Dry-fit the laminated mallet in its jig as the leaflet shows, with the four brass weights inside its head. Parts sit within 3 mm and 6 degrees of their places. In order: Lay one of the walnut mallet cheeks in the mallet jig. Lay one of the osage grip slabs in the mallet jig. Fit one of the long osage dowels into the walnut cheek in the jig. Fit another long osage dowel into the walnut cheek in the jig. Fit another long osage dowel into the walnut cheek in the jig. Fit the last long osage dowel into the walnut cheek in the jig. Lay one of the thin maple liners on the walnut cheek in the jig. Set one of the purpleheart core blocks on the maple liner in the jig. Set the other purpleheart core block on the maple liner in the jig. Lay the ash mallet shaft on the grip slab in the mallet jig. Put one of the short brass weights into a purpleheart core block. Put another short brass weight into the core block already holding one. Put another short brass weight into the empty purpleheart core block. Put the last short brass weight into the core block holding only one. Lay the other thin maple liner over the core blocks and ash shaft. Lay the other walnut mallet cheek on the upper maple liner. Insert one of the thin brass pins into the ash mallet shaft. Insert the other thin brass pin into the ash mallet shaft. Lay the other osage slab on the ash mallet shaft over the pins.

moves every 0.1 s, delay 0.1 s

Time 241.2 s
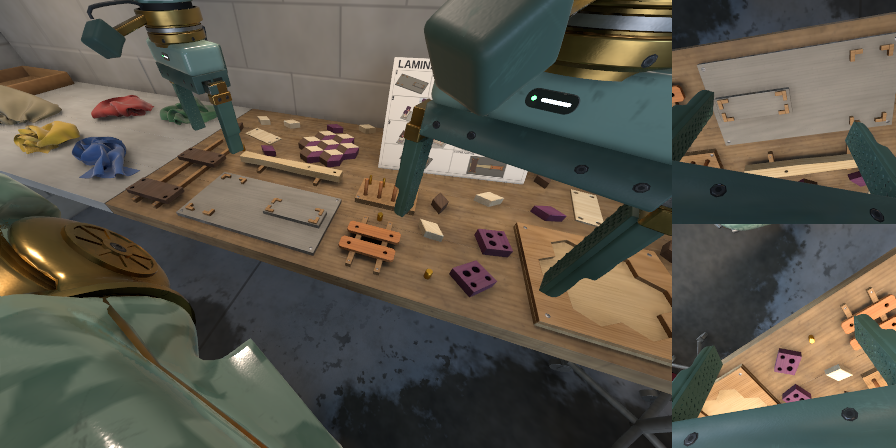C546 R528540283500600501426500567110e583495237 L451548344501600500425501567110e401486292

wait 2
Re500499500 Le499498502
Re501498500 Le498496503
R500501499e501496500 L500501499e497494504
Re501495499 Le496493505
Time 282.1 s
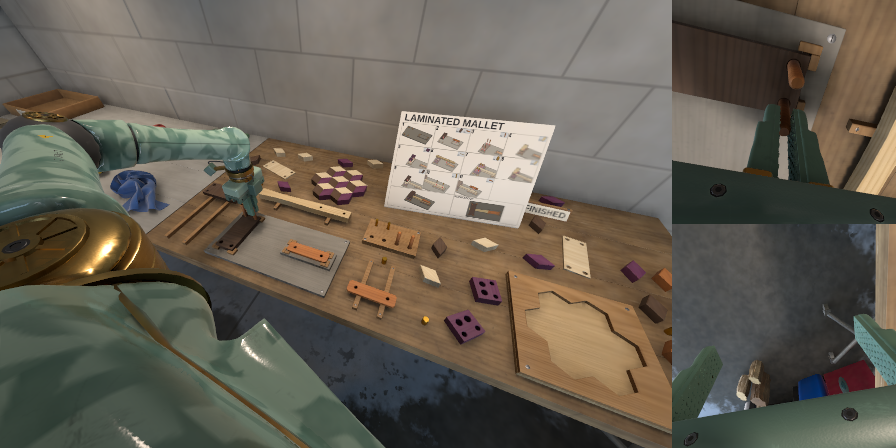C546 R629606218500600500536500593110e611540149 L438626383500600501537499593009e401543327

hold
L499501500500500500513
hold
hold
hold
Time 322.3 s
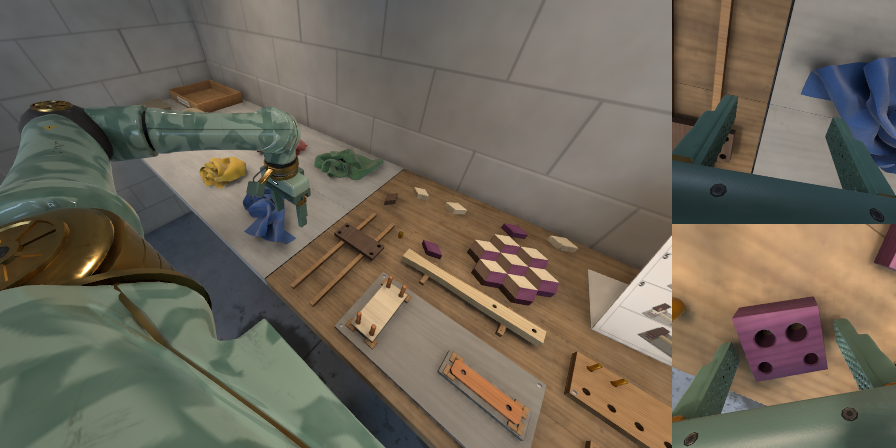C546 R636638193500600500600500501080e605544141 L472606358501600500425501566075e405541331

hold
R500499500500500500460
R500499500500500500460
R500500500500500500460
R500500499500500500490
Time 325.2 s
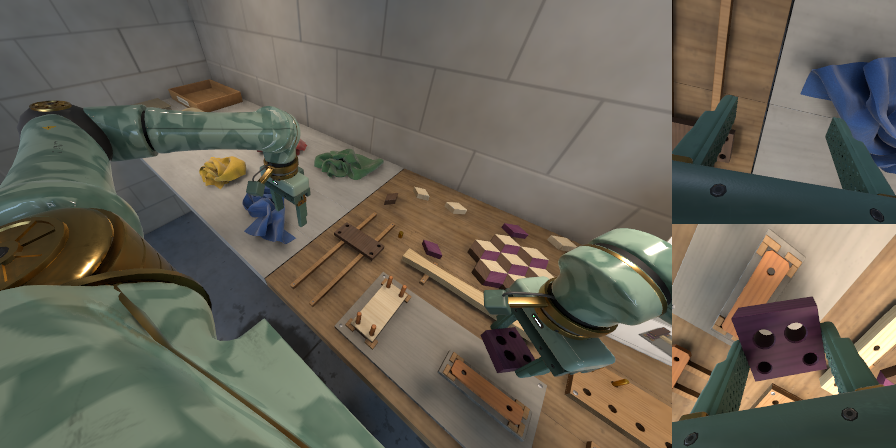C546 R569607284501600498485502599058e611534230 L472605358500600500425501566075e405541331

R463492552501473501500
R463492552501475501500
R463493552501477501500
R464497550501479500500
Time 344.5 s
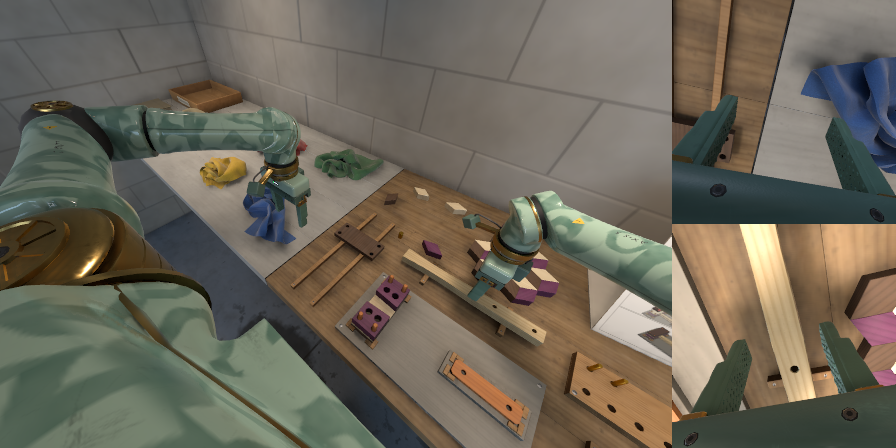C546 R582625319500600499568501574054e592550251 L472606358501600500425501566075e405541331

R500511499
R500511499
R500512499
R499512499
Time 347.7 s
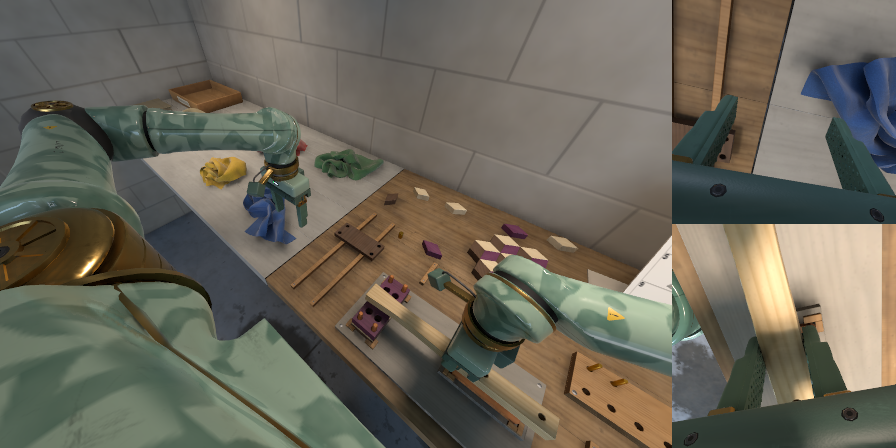C546 R552619282500600500568500574031e605544238 L472606358501600500425501566075e405541331

R499500499501500500500
hold
R500499500
R500500501499500501500
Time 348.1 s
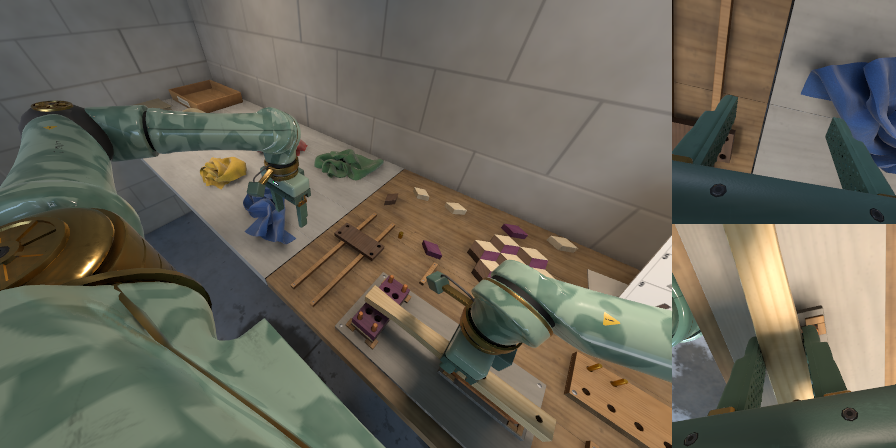C546 R552619282500600500568500574031e606544238 L472606358501600500425501566075e405541331

R500504505496500503500
R500508509493499506500
R499511511492499508500
R500511511492500507500
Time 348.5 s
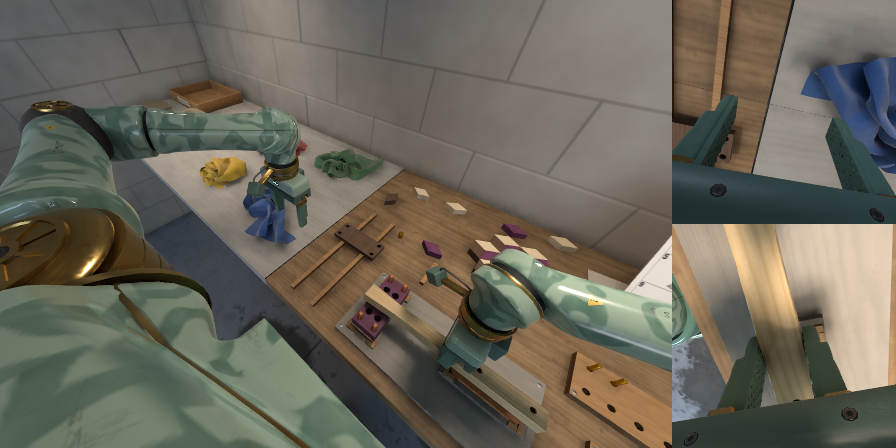C546 R552623285492599491567512574031e604547240 L472606358501600500425501566075e405541331

R500508507495500504500
R500505502
R501503501
R502501501502500499500
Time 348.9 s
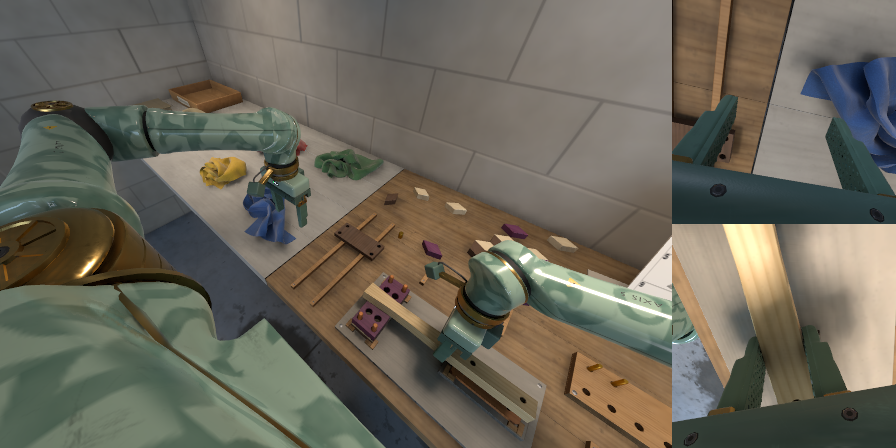C546 R552626287489599487566517573031e602550242 L472606358501600500425501566075e405541331

R501502501507500494500
R500505500512501489500
R499507499510500491500
R499509498
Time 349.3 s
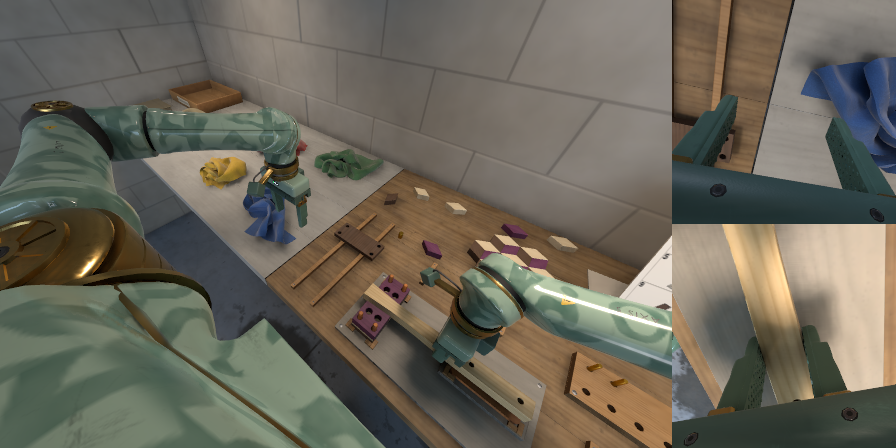C546 R552628287500600499567500574031e602549242 L472606358501600500425501566075e405541331

R499509499
R500507499
R500504499
hold
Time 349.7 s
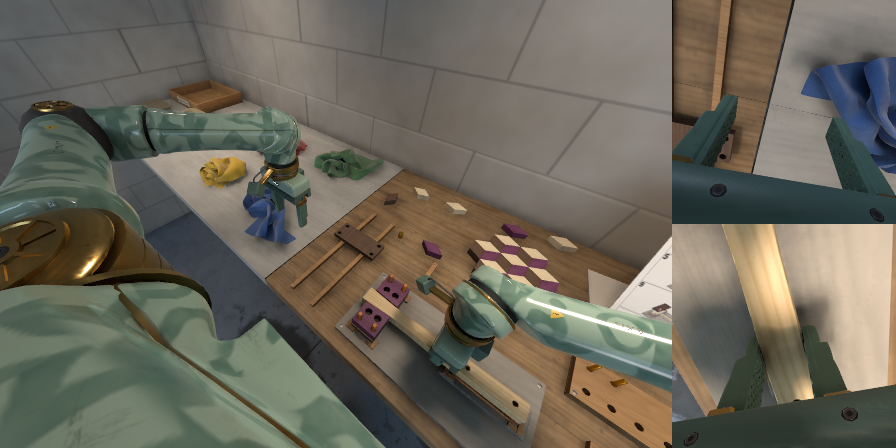C546 R552631287500600500567500574031e602551242 L472606358501600500425501566075e405541331

hold
hold
R500500500500500500517 L516496502500500500460
L535493505500500500460
L550498508500501500464
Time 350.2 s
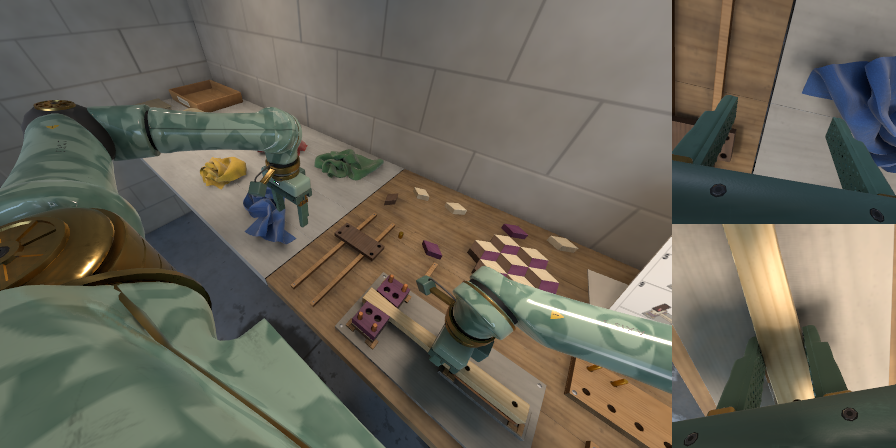C546 R552631287500600500567500574048e602551242 L477605359501600500425501566052e412540336

L559505509
L562509510e559498525
R499497499 L563510510501501500500e562499520
R500483499 L564510509e563503514
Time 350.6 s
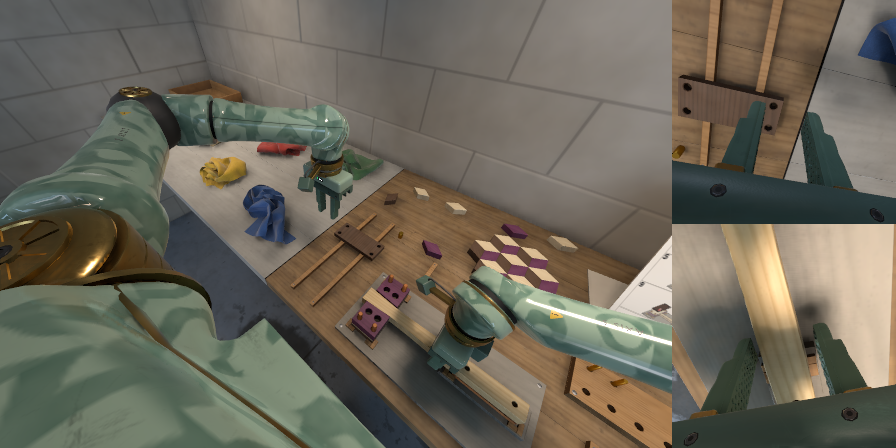C546 R552631287500600500567500574048e602551242 L502607363500600499425501566032e436540346

R501469499 L564511509e564506508
R505467495 L564511510501501499500
R511473489 L562512509
R523479479 L560514508
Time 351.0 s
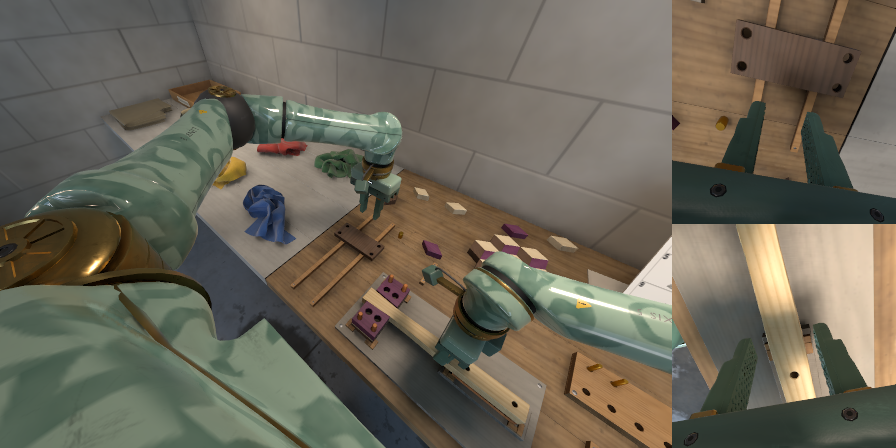C546 R554620286500600500567500574048e605543239 L530612367500600499426500567032e465544347

R536483469 L554515508501501499500
R544487461 L537518505
R548490457 L520520503
R548491456 L507513502
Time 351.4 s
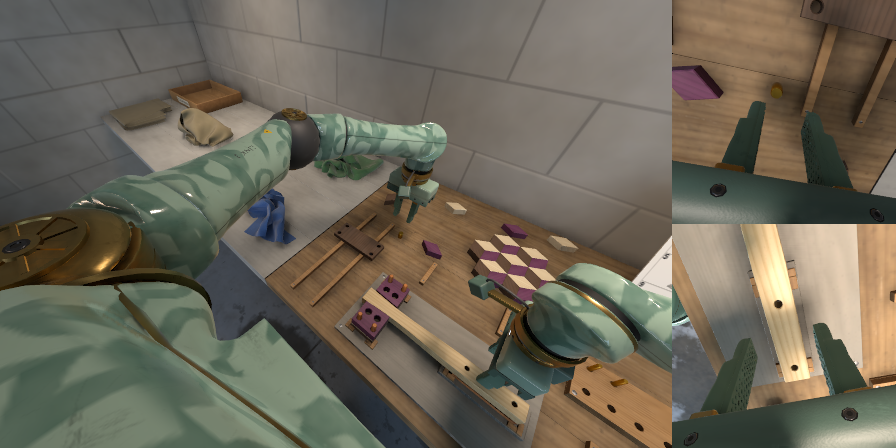C546 R569613272500600501567500574048e617536217 L549620369500600499427500568032e485550341

R548491457
R549491457499500499500 L500500501
R549491457
R549491457
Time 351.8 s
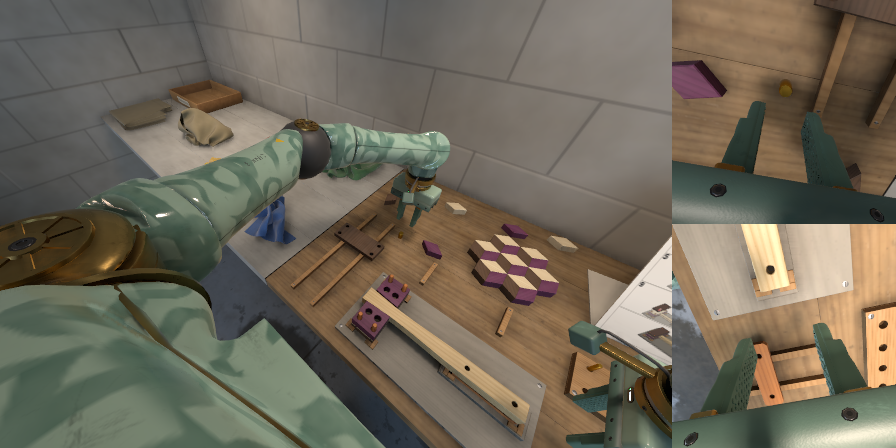C546 R590609253500600501567500574048e622533188 L551622370500600500427500568032e486551341

R549491456
R549491456
R549492457
R548494459
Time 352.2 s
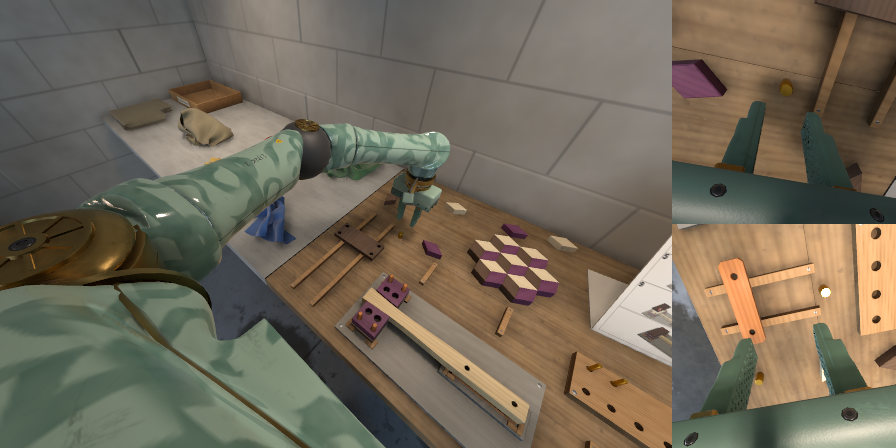C546 R611605235500600501567500574048e617534162 L551622370500600500427500568032e486551341

R544496462
R534502470
R523507479
R513506488
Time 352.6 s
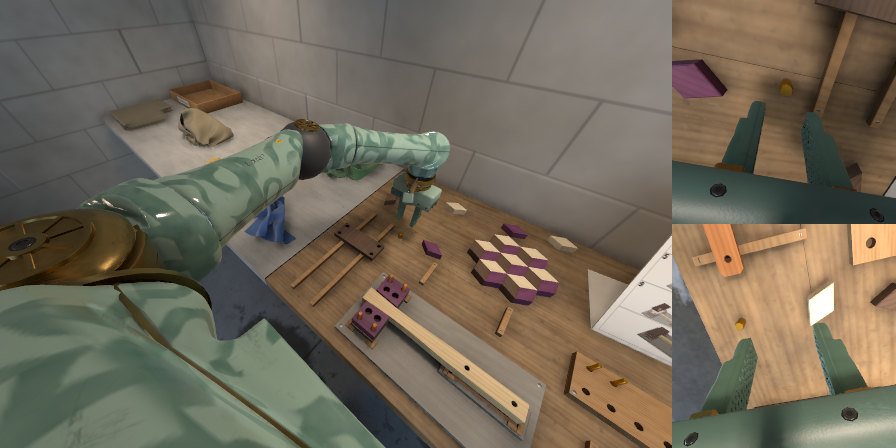C546 R627605221500600501567500574048e612538150 L551622370500600500427500568032e486551341

hold
hold
hold
L498508499
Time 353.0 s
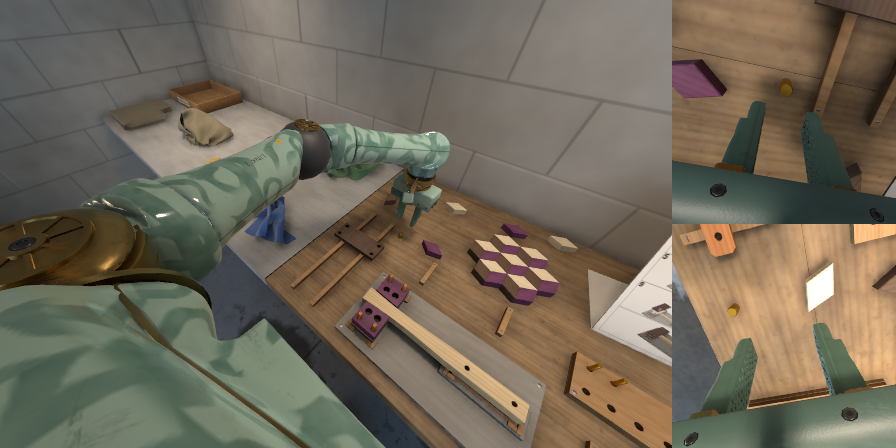C546 R630606219500600500567500574048e612538150 L551622370500600500427500568032e486551341

L497518498
L497523497
L497522497
L498518499
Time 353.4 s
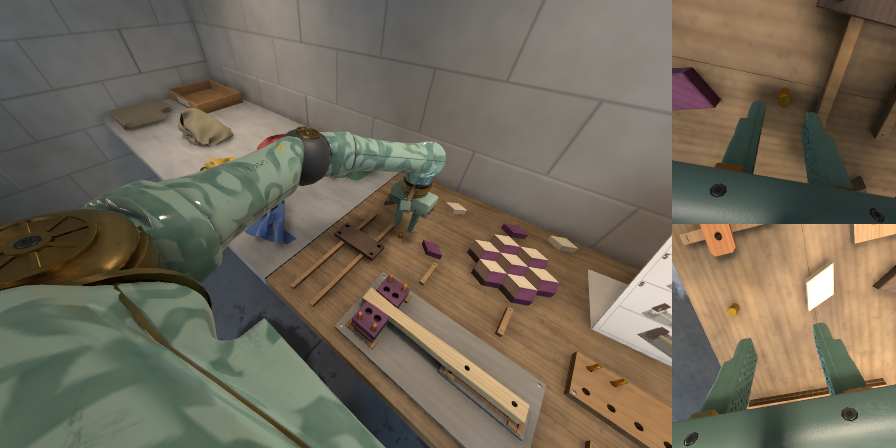C546 R630606219500600500567500574048e612538150 L550628369500600500427500568032e486555340

L499514499
L500507499
L500502499
hold
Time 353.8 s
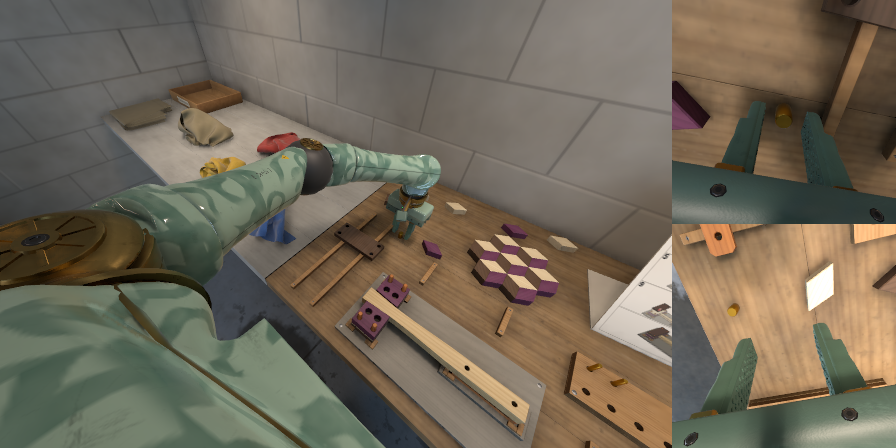C546 R630606219500600500567500574048e612538150 L549635369500600500427500568032e487558339

hold
L499500500500500501468
hold
hold
L500499500
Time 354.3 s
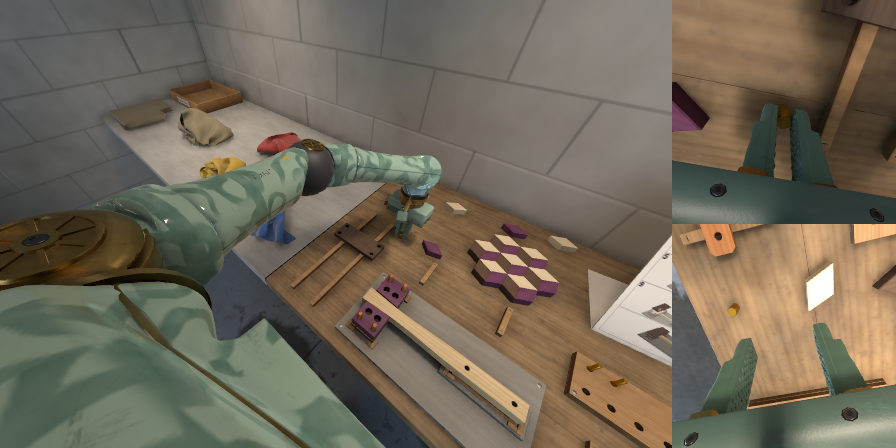C546 R630606219500600500567500574048e612538150 L549635369500600500427500568013e487558339

L500490500
L500475500
L499466498e490478509
L497466493e488477509
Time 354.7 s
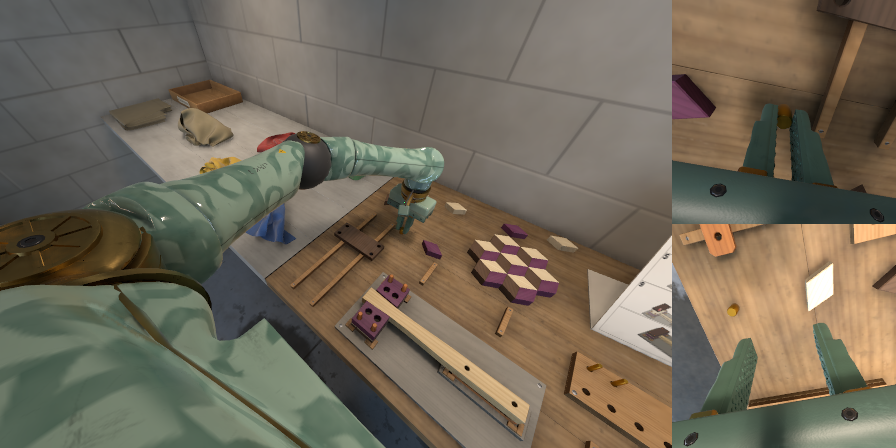C546 R630606219500600500567500574048e612538150 L549626369500600500427500568013e485553341

L493471482499500500500e481479510
L487475466
L481480451500500500500
L478482443
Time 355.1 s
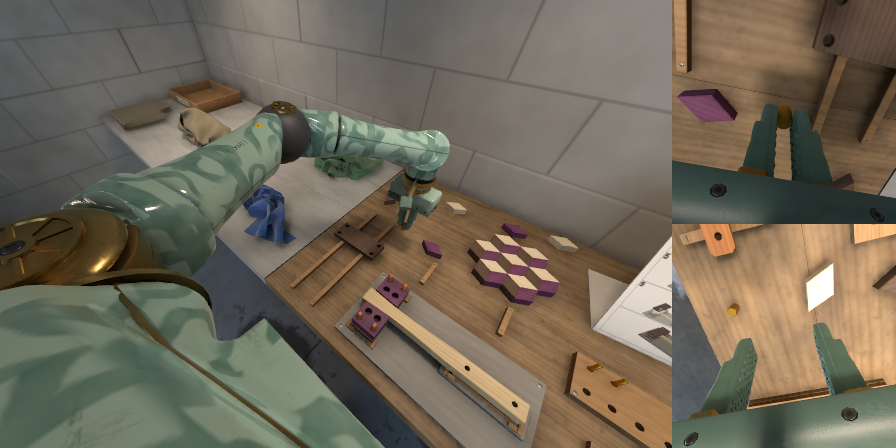C546 R629605218500600500567500574048e612538150 L544615355501600501427500568013e474544346

L477484440
L477485440
L477493442
L479505445
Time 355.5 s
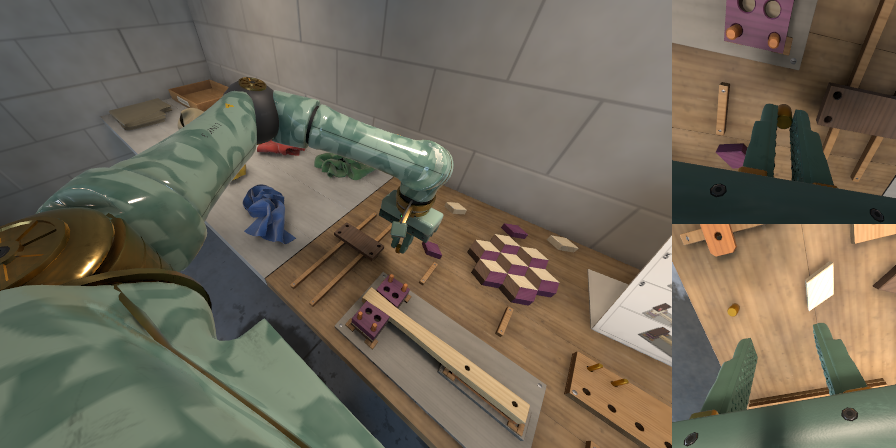C546 R629606219500600500567500574048e612538150 L535609333500600501427500568013e467538347

L484517458
L492524479
L497522493
L499511498
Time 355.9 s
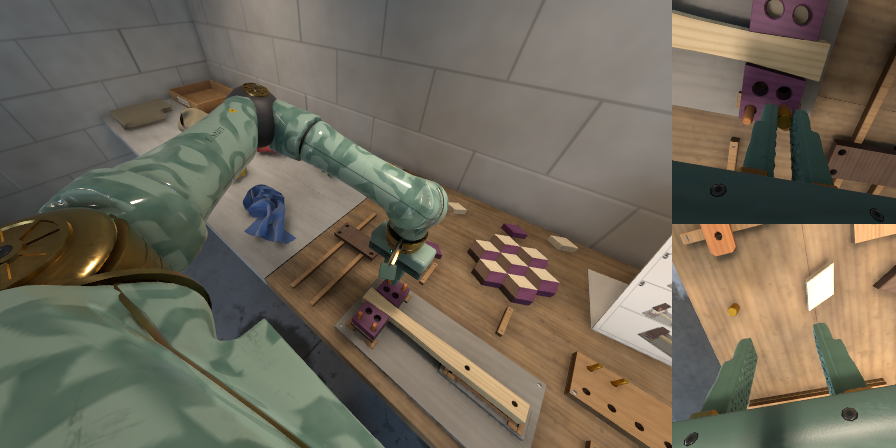C546 R629606219500600500567500574048e612538150 L530618319499600500427500568013e467542347

hold
hold
hold
L499506499501500499500
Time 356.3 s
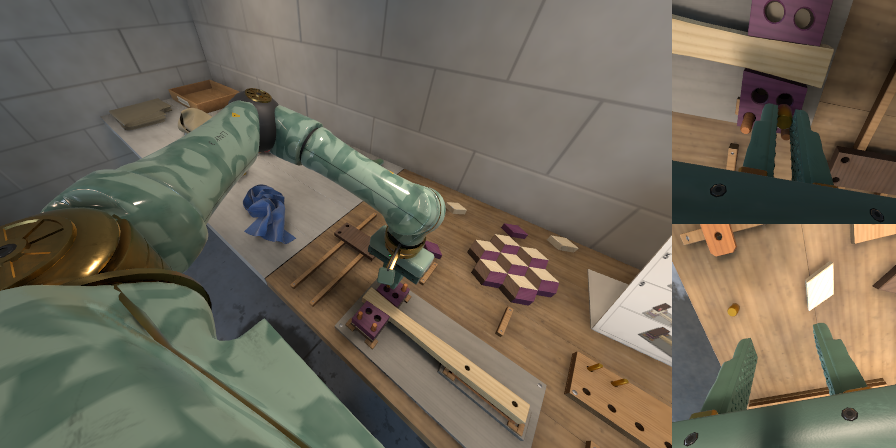C546 R629605219500600500567500574048e612538150 L530618319500600500427500568013e467542347

L498513497
L497515497501500499500
L498513498
L498508499
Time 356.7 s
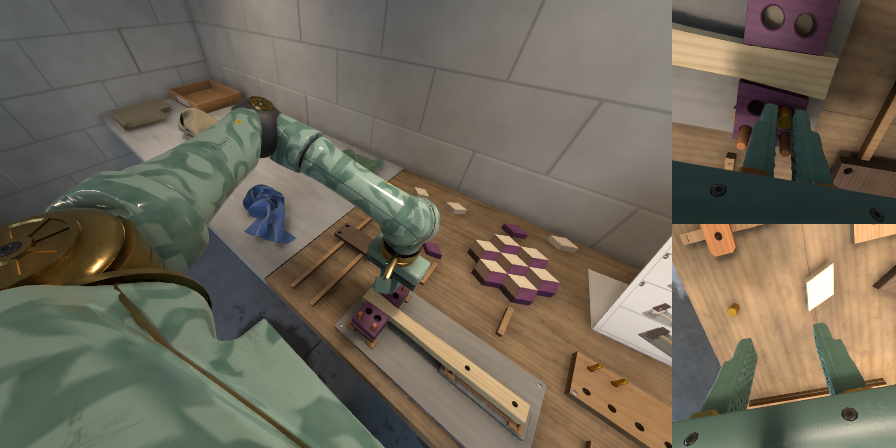C546 R629605219500600500567500574048e612538150 L529624318501600501427500568013e467546347

hold
hold
L500500499
hold
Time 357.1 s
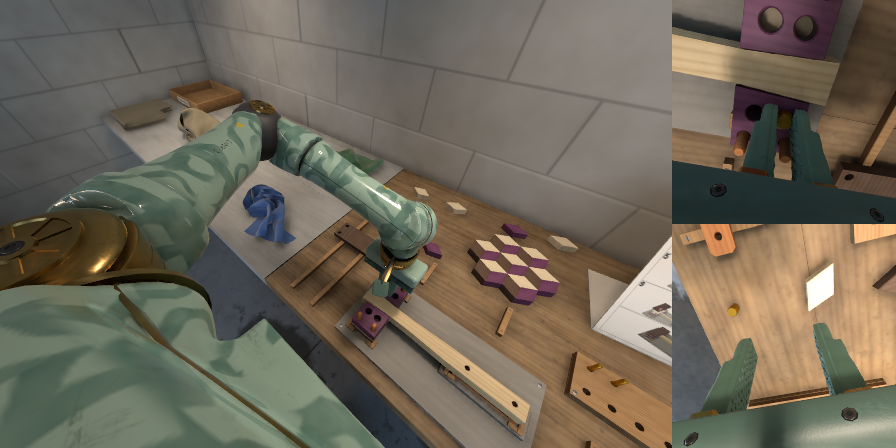C546 R629605219500600500567500574048e612538150 L529625318501600501427500568013e467546347

L500500500500500500513
hold
hold
hold
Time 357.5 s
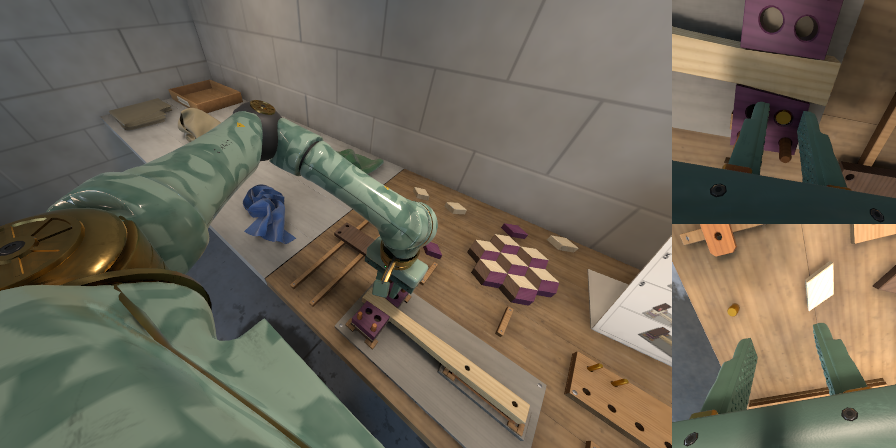C546 R629606219500600500567500574048e612538150 L529625318501600501427500568026e467546347

L499497500
L500484500
L500471501500501500500
L499469504500504500500
L499475511500509500500
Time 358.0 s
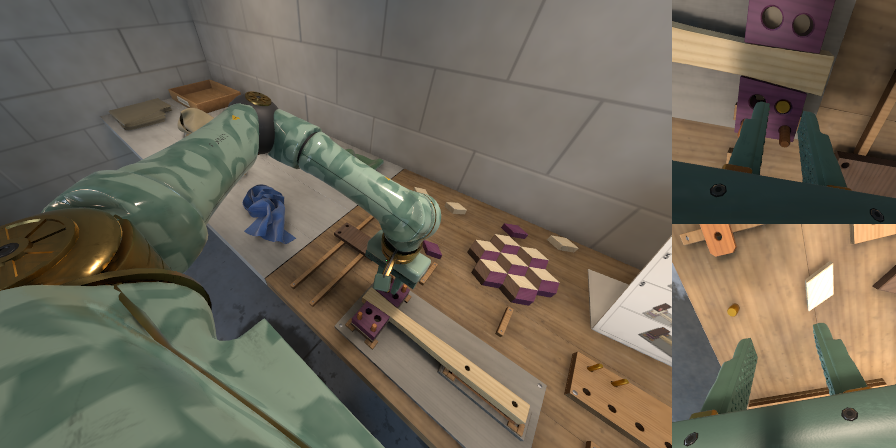C546 R629606219500600500567500574048e612538150 L529617318501600501427500569026e465540348

L499485525500519501500
L498494537500527501500
L498501540499532501500
L498505539499534501500
